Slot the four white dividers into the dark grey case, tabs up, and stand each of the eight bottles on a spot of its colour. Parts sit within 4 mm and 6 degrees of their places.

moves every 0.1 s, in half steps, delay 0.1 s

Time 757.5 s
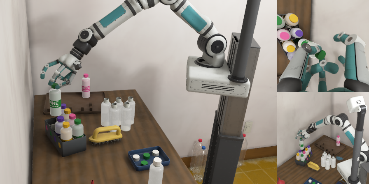C524 R420641567447574458419471552051t500481647i555483647m534546646r485517648l520506593e538541615

hold
hold
hold
hold
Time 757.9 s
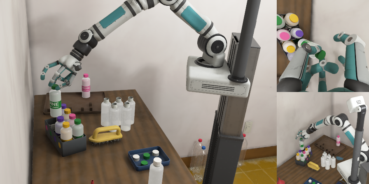C524 R420641567447574458419471552051t500481647i555483647m534546646r484517648l520506593e538541615

hold
R505494505
hold
hold
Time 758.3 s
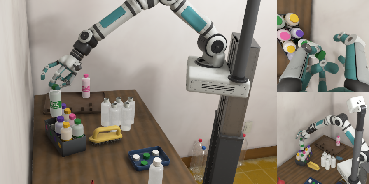C524 R420641568447574458419471552051t500481647i555483647m534546646r484517648l520506593e538541615

hold
R504504503
R502516502502500502500
R502534500
